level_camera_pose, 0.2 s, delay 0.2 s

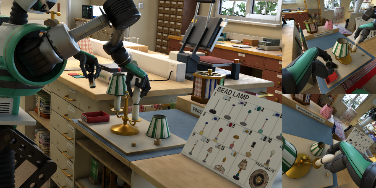R 6 378 1661, 1 100 1, 99 -1 13, 24, tips 15 27 124, 23 65 125, 6 66 125, -10 43 56, -22 42 51. L -203 350 1854, 21 82 -53, -93 0 -36, 21, tips 15 -29 124, 24 -65 125, 6 -66 125, -10 -42 57, -22 -41 52. Base. Camera 572, 1 22 98, 100 -6 0
R502594665501600501599499513024t500500500i500500500m500500500r500500500l500500500 L449587713521582447407500464021t500500500i500500500m500500500r500500500l500500500 B500500500

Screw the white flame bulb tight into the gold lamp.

R502595665501600501568500427009t499515496i499493498m500495498 L449587713521582447407500464007t500494498i500503499m500503499
